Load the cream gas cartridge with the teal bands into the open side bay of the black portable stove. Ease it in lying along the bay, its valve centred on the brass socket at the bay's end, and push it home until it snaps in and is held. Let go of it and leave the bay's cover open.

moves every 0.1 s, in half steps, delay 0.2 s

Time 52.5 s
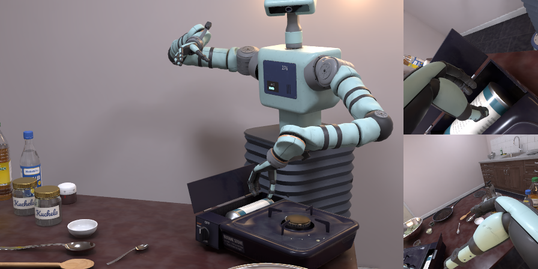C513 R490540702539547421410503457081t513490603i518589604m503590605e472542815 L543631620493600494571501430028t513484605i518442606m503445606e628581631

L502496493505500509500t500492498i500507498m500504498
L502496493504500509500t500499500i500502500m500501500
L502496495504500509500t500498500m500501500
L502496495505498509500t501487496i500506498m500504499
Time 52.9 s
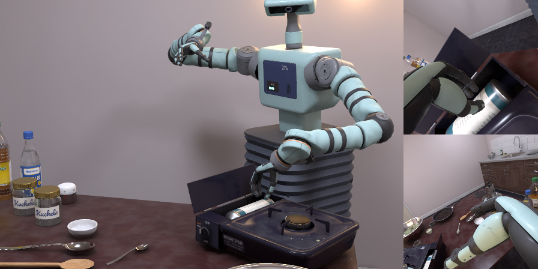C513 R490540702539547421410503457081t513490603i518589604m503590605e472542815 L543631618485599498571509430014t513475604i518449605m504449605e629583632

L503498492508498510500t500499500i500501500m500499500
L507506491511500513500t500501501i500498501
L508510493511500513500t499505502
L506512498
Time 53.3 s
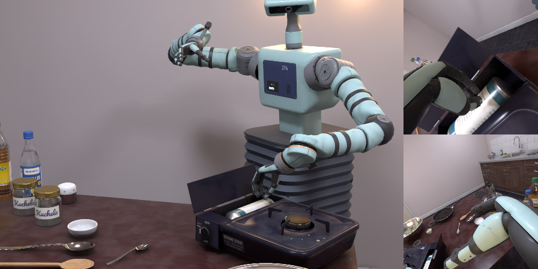C513 R490540702539547421410503457081t513490603i518589604m503590605e472542815 L544632616477597505570520431011t513472604i518449605m503448605e629586634

L501508502
L500506504
L497504508495500498500
L492502512488500490500
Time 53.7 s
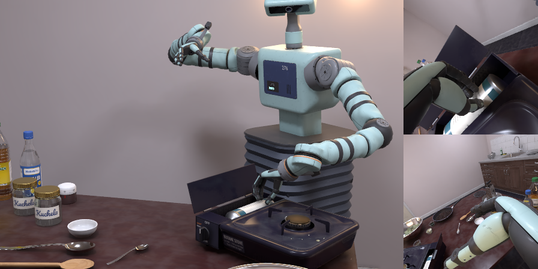C513 R490540702539547421410503457081t513490603i518589604m503590605e472542815 L544634616475597506570523432013t513473605i518447606m503448605e629588635

L489500515481500479500i500501499
L486500518477500474500i500502499
L486502518476500475500
L487502516477500479500i500502500
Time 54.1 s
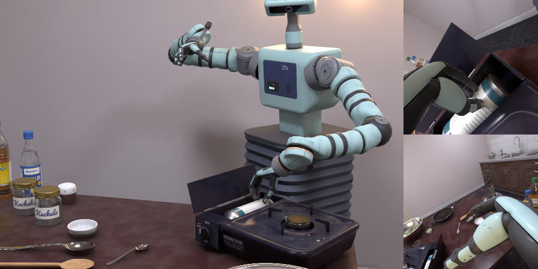C513 R490540703539547421410503457081t513490603i518589604m503590605e472542815 L541634618487599494571505430014t513473605i518447605m503448605e627584632

L492500512483500483500i500503500
L496496506
L499492503
L501484502498500501500
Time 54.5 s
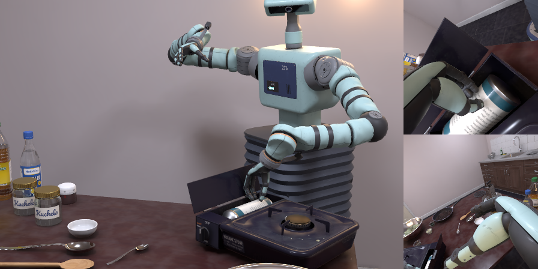C513 R490540703539547421410503457081t513490603i518589604m503590605e472542814 L539634620500598482571488431013t512474605i517450605m503448605e623581630

L509482507501500502500i500499500
L525488514504498505500
L539494517507494506500
L541496519507494508500i500499500
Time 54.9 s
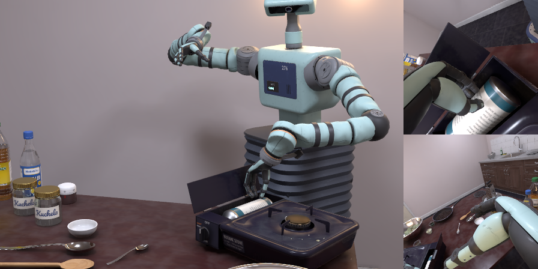C513 R490540702539547421410503457081t513490603i518589604m503590605e472542815 L542632622498599484572491431013t512473605i518449605m503448605e627580630

L541496519507494508500
L541498519507494508500
L534504517507496506500
L526516512e523514515
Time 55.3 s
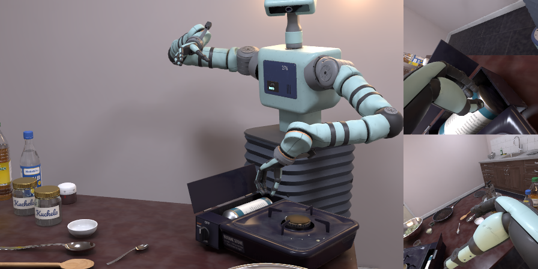C513 R490540702539547421410503457081t513490603i518589604m503590605e472542815 L550631626493599488575498434013t512473605i518448605m503448605e638578633

L515518505
L505508502
L503500503500500500500
hold
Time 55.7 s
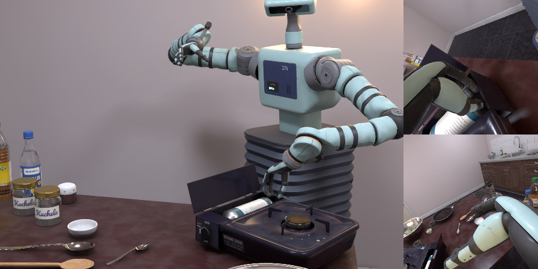C513 R490540702539547421410503457081t513490603i518589604m503590605e472542814 L553634627492599490576500435013t512473605i517448605m503448605e642580635

hold
L501504502489500489500
L501510502479500478500i501500500
L499510503473500474500
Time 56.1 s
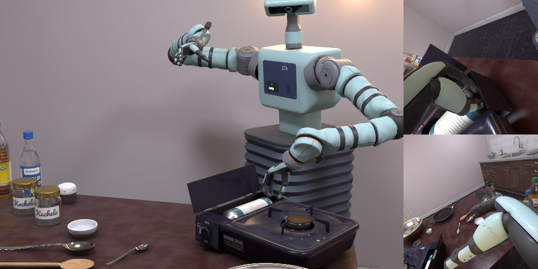C513 R490540702539547421410503457081t513490603i518589604m503590605e472542815 L554636627497599485576492435013t512473605i517448605m503448605e641580635

L501512502473500474500
L503514501473500474500
L503512501476500475500i501499501
L500506500484502485500
